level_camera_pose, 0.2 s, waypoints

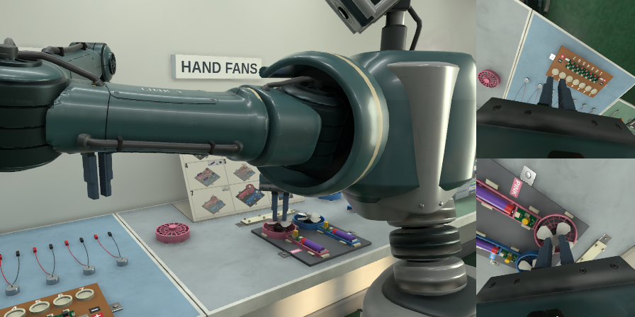R 116 360 945, 0 100 0, -98 0 20, 15. L -233 185 598, -1 100 0, -66 0 -75, 12. Base. Camera 417, 0 21 98, 100 -1 0
R529590486500600500402500520015 L442546399499600500434500425012 B500500500

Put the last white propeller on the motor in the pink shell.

R529592486499600500402499520011
